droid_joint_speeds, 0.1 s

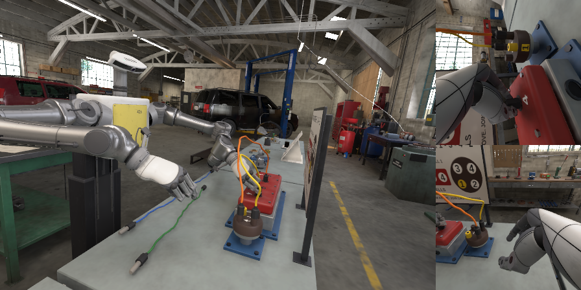R joints 34 89 -36 110 -98 32 -123, 600 -309 213, 19 56 -80, 98 -18 10, 22, tips 14 24 134, 16 78 135, 7 47 80, -11 44 71. L joints 71 38 -83 101 13 -55 26, 749 17 138, 69 30 -66, -43 90 -4, 8, tips 15 -32 135, 17 -64 136, 7 -48 68, -11 -46 60. Torso joints 738. Base. Camera 871 -805 461, -34 92 -18, 93 36 8

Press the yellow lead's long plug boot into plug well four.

[0.00, 0.00, 0.00, 0.00, 0.00, 0.00, 0.00, 0.79, 0.000, 0.000, 0.000, 0.000, 0.000, 0.000, 0.000, 0.000, 0.000, 0.000, 0.000, 0.000, -0.02, -0.01, 0.00, -0.01, -0.02, 0.01, 0.00, 1.00, -0.023, 0.198, 0.095, -0.045, -0.189, 0.119, 0.000, 0.000, 0.000, 0.000, 0.000, 0.000, 0.000, 0.000, 0.000, 0.00]
